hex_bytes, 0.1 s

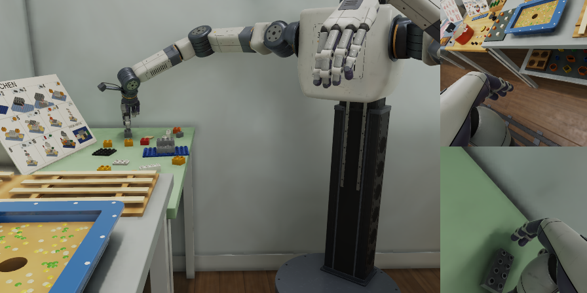R -388 342 1606, 1 100 -1, -26 1 97, 86, tips 15 -4 124, 24 97 125, 7 97 125, -10 40 66, -21 39 59. L 203 65 699, 0 100 0, 64 0 77, 96, tips 15 12 123, 21 -106 124, 4 -106 125, -13 -107 122, -28 -104 102. Base. Camera 1150, 0 26 96, 100 1 0

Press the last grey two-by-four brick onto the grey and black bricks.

8008008008008008001AD800800800800800800800800800800800800800800800800800800800800800000800800800800800800800800800800800800800800800800800800
